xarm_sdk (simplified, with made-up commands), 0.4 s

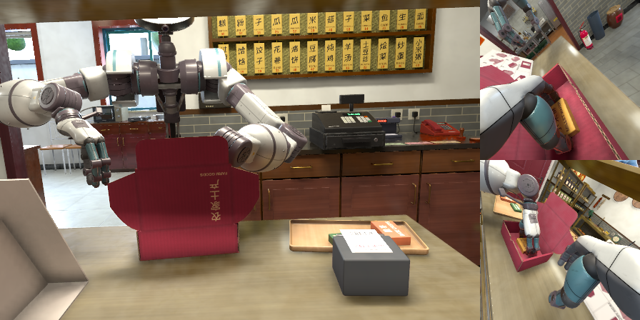R 672 -207 177, 13 7 -99, 86 50 15, 66, tips 21 15 153, 30 101 155, 6 101 155. L 752 28 27, 13 -1 -99, 9 100 0, 85, tips 22 -5 153, 30 -110 155, 6 -110 155. Base. Camera 1620 1 386, -96 18 -19, 19 98 -4
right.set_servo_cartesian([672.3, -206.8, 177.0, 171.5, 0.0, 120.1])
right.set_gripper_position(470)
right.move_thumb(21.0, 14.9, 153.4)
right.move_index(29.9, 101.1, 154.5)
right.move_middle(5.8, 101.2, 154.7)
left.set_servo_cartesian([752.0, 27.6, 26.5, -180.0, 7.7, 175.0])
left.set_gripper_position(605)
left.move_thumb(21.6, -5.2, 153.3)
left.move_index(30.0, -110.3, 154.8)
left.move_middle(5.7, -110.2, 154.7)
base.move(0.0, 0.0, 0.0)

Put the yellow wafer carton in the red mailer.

right.set_servo_cartesian([672.3, -206.8, 177.1, 171.5, 0.0, 120.1])
right.set_gripper_position(473)
right.move_thumb(21.2, 15.2, 153.6)
right.move_index(29.9, 101.3, 154.6)
right.move_middle(5.8, 101.2, 154.8)
left.set_servo_cartesian([751.9, 27.6, 26.8, -180.0, 7.7, 175.0])
left.set_gripper_position(633)
left.move_thumb(21.5, -2.3, 153.3)
left.move_index(30.0, -113.3, 154.8)
left.move_middle(5.7, -113.7, 154.7)
base.move(-0.1, 0.0, 0.0)
